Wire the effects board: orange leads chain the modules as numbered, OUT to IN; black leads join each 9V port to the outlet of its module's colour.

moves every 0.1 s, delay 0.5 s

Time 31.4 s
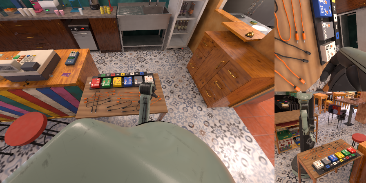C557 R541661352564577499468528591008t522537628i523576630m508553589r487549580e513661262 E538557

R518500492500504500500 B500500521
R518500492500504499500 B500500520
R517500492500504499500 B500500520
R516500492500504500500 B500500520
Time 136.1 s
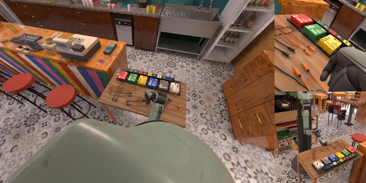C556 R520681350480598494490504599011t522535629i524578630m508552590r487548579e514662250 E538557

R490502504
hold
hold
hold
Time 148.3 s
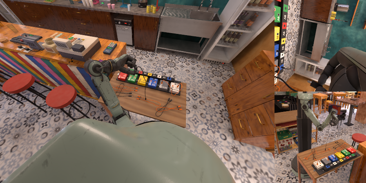C557 R503601360589545498502501600000t523542629i525566631m508553578r487551569e478643293 E538557

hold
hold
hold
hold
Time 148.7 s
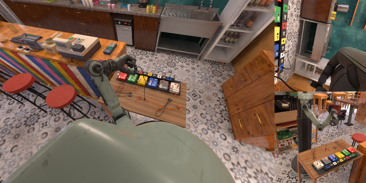C557 R503601360589545498502501600000t523542629i525566631m508553578r487551569e478643293 E538557

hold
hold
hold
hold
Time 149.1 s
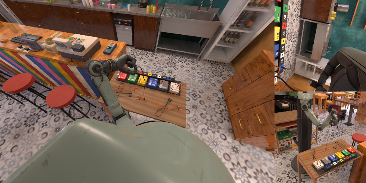C557 R503601361589545498502501600000t523542629i525566631m508553578r487551569e478643293 E538557

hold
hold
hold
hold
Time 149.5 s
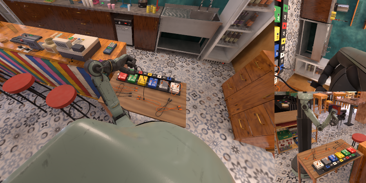C557 R503601360589545498502501600000t523542629i525566631m508553578r487551569e478643293 E538557

Rt500504498i500497499m500500501r500500501
hold
hold
hold
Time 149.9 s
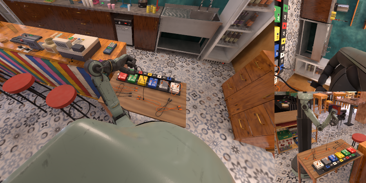C557 R503601360589545498502501600000t523542629i525566631m508553578r487551569e478643293 E538557

hold
hold
hold
hold
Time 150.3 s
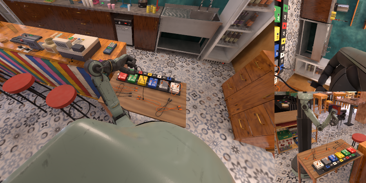C557 R503601361589545498502501600000t522542629i524567631m508553579r487551570e478643293 E538557

hold
hold
hold
hold
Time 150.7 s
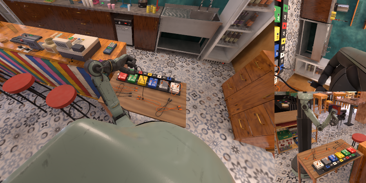C557 R503601360589545498502501600000t522542629i524567631m508553579r487551570e478643293 E538557

hold
R503495500500500498500
R506489500500500497500
R513482500500500496500
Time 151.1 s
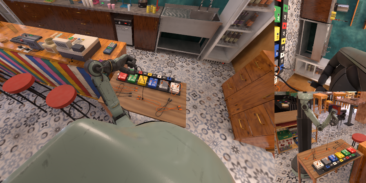C557 R503601360589545498502501600000t522542629i524567631m508553579r487551570e478643293 E538557

R521479499500500495500
R529484499
R536490500500500498500
R540495500t501504498i501496498
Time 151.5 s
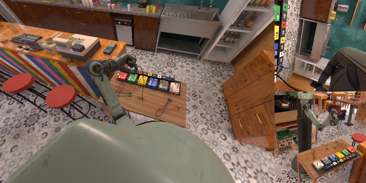C557 R504599361590543498502501600000t522542629i524567631m508553579r487551570e478643293 E538557

R540500499t501505498i501495498m500500499r500500499
R538506499t501506497i501494497m500501498r500501498
R536512500t501505498i501495498
R535519502t501504498i501496498
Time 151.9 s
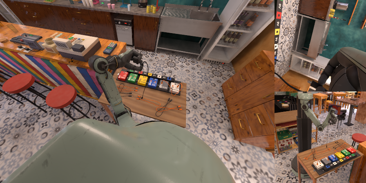C557 R514591361592539498502500600000t522542629i524567631m508553579r487551570e480641297 E538557

R533522504m500500501r500500501
R532523507
R531523511t501505497i501495497
R530523516t501506497m500500499r500500499
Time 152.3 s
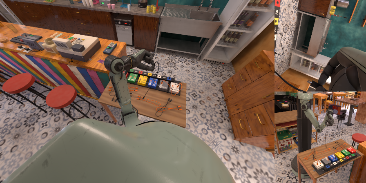C557 R531593361592538498502501600000t522542629i525567632m508554577r487551569e490644298 E538557

R529523518t501507497i501494497
R528523518501499500500i501493496m500500498
R528523518501498500500t501508497i501492496
R528524517500497500500t501508496r500500499
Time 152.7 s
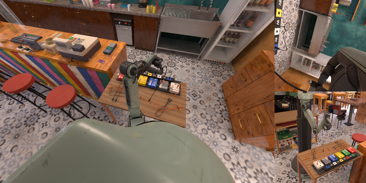C557 R546602363593538498502501600000t523542629i525566632m508554578r487551569e501649292 E538557

R528525516500496500500
R528525515501495500500
R528525515501495500500
R528526515500495500500
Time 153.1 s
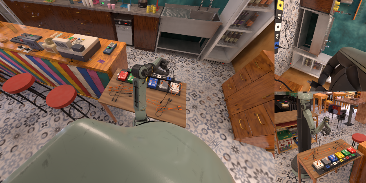C557 R559613371592538498502500600000t523542629i525566631m508554576r487551568e509652288 E538557

R528525516500495499500
R529524517500495499500
R529524518500496500500
R530526520500498500500
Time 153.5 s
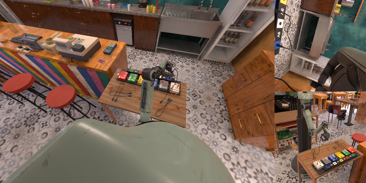C557 R572624378592538503497500600000t523542629i525566632m508554576r487551567e515654283 E538557

R530529523499500499500
R529536525499501499500
R527543524499502500500
R522546521499502500500
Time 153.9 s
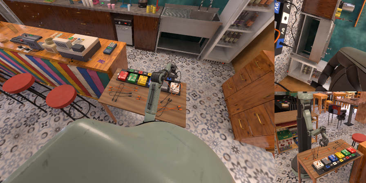C557 R585635386592538508491501600000t523542629i525566632m508554576r487551567e520655281 E538557

R518545518499501499500
R512535512
R506523507
R502511504500500500500
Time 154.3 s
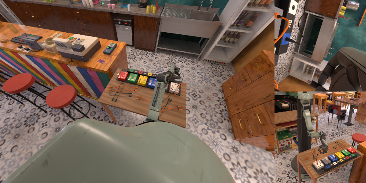C557 R598650395592538506492502600000t523542629i525566632m508554576r487551567e524653284 E538557

Rt501507497i501493496
Rt501504498i501496497
Rm500500501r500500501
Rm500500502r500500502
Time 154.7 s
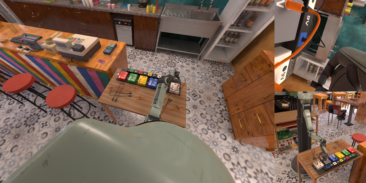C557 R605667402593537504495504600000t523542629i525566632m508554576r487551567e527650289 E538557

Ri500496498
R500501500
R500506500501499499500
R499512500
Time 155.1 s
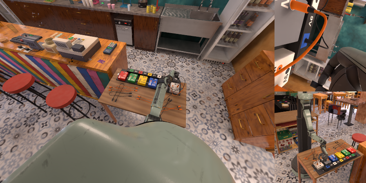C557 R606668402593537503495504600000t523542629i525566631m508554576r487551567e528650290 E538557

R499519500502500498500
R499522501503500498500
R499521500m500499501r500499501
R500516500
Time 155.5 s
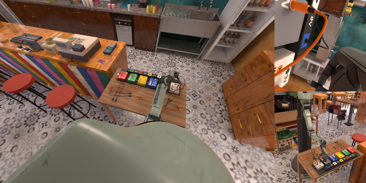C557 R606669403593537504495504600000t523542628i525567631m508554578r487551569e528650290 E538557

R500512500500499500500
R499509500t500504499
R499506500
R498503500
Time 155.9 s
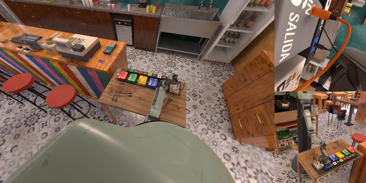C557 R605677403594535505494501600000t523542628i525567631m508554578r487551569e527650288 E538557

R499502499t501505498i501495497
R500502499i501494497m500501499r500501499
Rt501506497i501493496m500501498r500501498
Rt501507497
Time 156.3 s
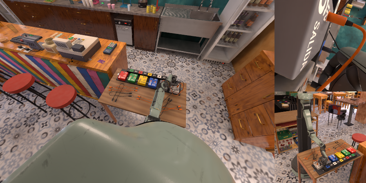C557 R605682403594534506493501600000t522542629i524567631m508553578r487550570e527651288 E538557

Rt501510495i502489494
Rt503518491i504482489m500500501r500500501
Rt504525485i506476482r500500501
Rt504526485i506475482m501500500r499500500
Rt504526484m500500499r500500499
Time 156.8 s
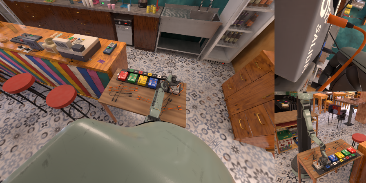C556 R605682403594535506493500600000t522542629i524567631m508554577r487551569e527651288 E538557

R501503500
R501504500i506474481
R501506499
R500509499
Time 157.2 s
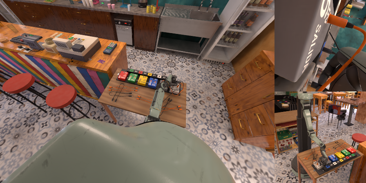C556 R605682403594535506493500600000t522543629i524567632m508554577r487551569e527651288 E538557

R500511499
R501513498
R501514498
R501515498
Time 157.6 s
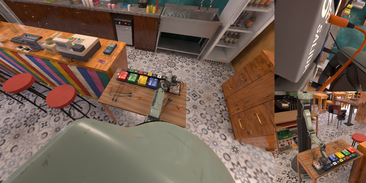C556 R605683403594534506493500600000t521543629i524567632m508554576r487551568e527651289 E538557

hold
hold
hold
R501511498
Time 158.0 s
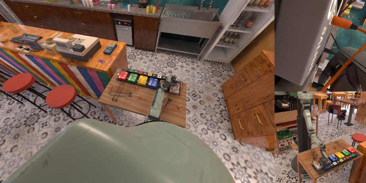C556 R605684404594534507493500600000t519544628i524567632m508554576r487551568e528651289 E538557

R501512497
hold
R501513497
R500513497
R499514497
R499514498
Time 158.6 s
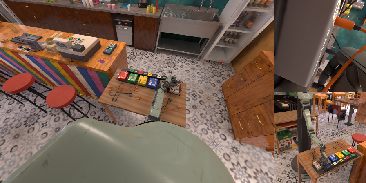C556 R605685404594534507493500600000t519544628i524567633m508554576r487551568e528650289 E538557

R498514498
hold
hold
R499510498t507523486i505476482
R499507498t506511495i503490491m500499505r500498504
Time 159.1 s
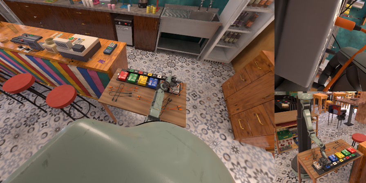C556 R605685403594534507493499600000t518544628i524567633m508554576r487551568e528651289 E538557

R499504498t504496499i500506496m500501508r500500508
R499502498t503490501i498512498m500499512r500498511
R499500499t503488502i498513499
Rt501492501i498508501
Rt500498500
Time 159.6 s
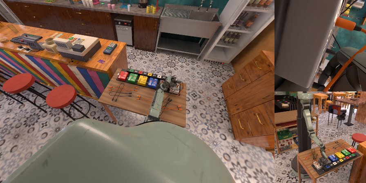C556 R605685403594534507493499600000t518544628i524567633m508554576r487551568e527651289 E538557

Ri500499500
R500500500i500499500
hold
hold
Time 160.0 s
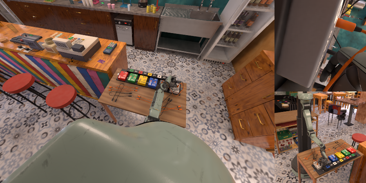C557 R604685402594535506493501600010t522536629i524577630m508553588r487549579e527651288 E538557

R498498500t500503500i500497501
R495495500t500502499i500498500
R491489499500500502500t501510496i502490496m500500497r500500497
R489484498500500504500t500501500i500498500m500500501r500499500
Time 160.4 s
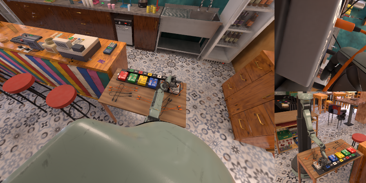C557 R604685402594535506493501600013t522533629i523579630m508552589r487549580e527651288 E538557

R490478499500500508500t501503499i501495499m499500500r500500499
R492473499499500512500t501510496i502490496m500500498r500500498
R493472498499500515500t500498501i500502501m500500501r500500501
R493478495499498518500
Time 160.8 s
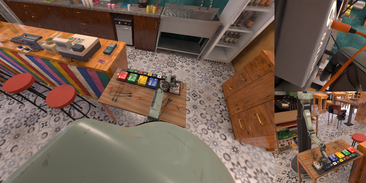C557 R602684402593535506493501600010t522536629i523577631m508552589r487549580e526651287 E538557

R493482491498496520500
R492490486497494521500i499503501
R492499482497492522500
R493506478496491523500
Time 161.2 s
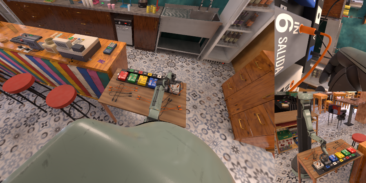C557 R598674401588548506493500600000t523544625i525567627m508552587r487549577e526652286 E538557

R492510476495489525500
R492512474494488527500
R492513474492488527500
R492513475490488527500
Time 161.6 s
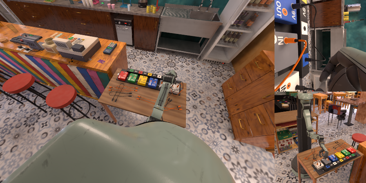C557 R593669397569572510485501599008t523537629i524575631m508552590r487548580e529651287 E538557

R491513475489488526500
R491513476488489525500
R492514477487489524500
R493512479488490521500
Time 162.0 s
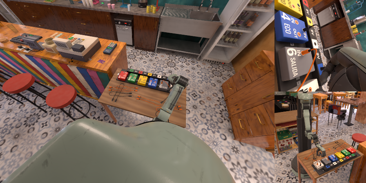C557 R588674386536592513468500595008t523537629i524575631m508552590r487548580e537650284 E538557

R495509485491493515500
R497505491494496509500
hold
R500500499499500501500
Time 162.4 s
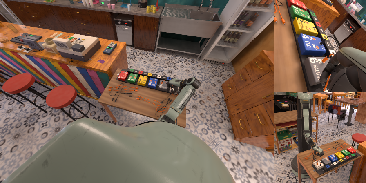C557 R582680375498600500451499587008t523537629i524576631m508552590r487548580e547645287 E538557

hold
hold
R499502496499500502500t500501500
R498504492497500504500
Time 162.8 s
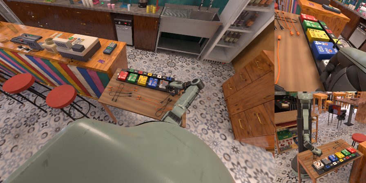C557 R579683369480597488443499582008t523537629i524576631m508552590r487548580e554640291 E538557

R498505486494499506500
R498506482493498508500
R498506484494499507500
R499504489496500505500
R499501495
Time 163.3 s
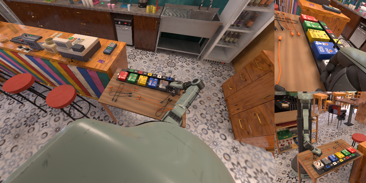C557 R579683368478597487443499582008t523537629i524576631m508552590r487548580e555639291 E538557

hold
hold
hold
R497503499
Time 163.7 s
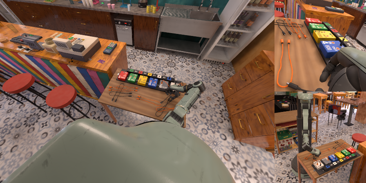C557 R578686361469592478442500581007t523538629i524576631m508552590r487548580e557639290 E538557

R492506496500499500500
R485511493
R481515492500499501500
R479518491
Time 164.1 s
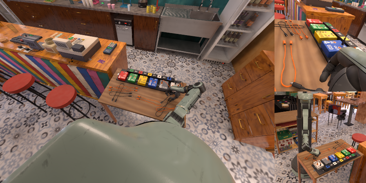C557 R577686360467591476442500581007t523538629i524576631m508552590r487548580e558638290 E538557

R480518491500499500500
R484517493
R490514496
R495512498
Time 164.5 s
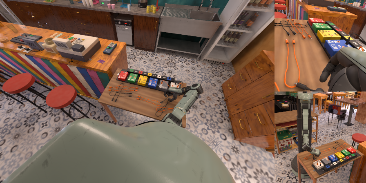C557 R573690358467591476441500581007t523538629i524576631m508552590r487548580e555641288 E538557

R498511499
R500507500
R500504500
hold
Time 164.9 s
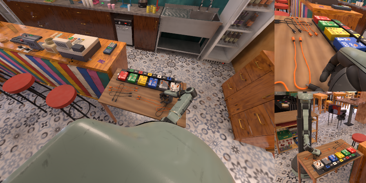C557 R565697354467591476440500580007t523538629i524576631m508552590r487548580e548647284 E538557

R500501500
hold
hold
Rt499500500
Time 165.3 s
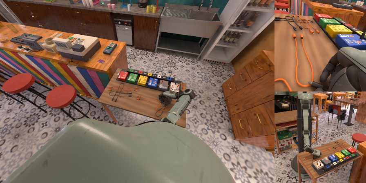C557 R564701354467591476440500580007t523538629i524576631m508552590r487548580e547647283 E538557

hold
R501500500t499499500
R502499499
R502500499
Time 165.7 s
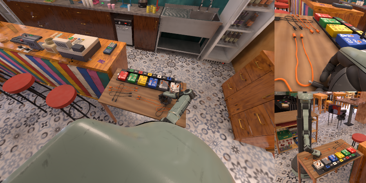C557 R564702354467591476440500580007t523538629i524576631m508552590r487548580e547647283 E538557

R502501499
hold
hold
hold
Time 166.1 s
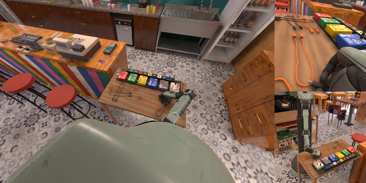C557 R564701354467591476440500580007t522538629i524576631m508552590r487548580e548647283 E538557

hold
Rt500503500i500496500
Rt500505500i500495500
Ri501495500
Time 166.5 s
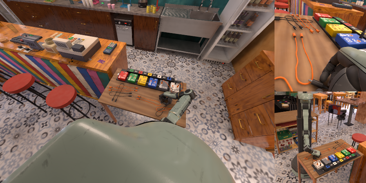C557 R565702353467591476440500580008t522537629i524576631m508552590r487548580e548647283 E538557

Ri501495500
Rt500502500i501495500
Rt500503500i500495500
Rt500500499i500498499
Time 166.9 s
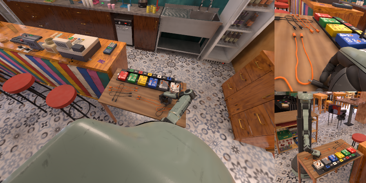C557 R565702353467591476440500580006t522538629i524574631m508552590r487548580e548647283 E538557

Rt500504498i500495498m500500497r500500498
Rm500500496r500500497
Ri501496498r500500496
Ri501496498m500500496r500500497
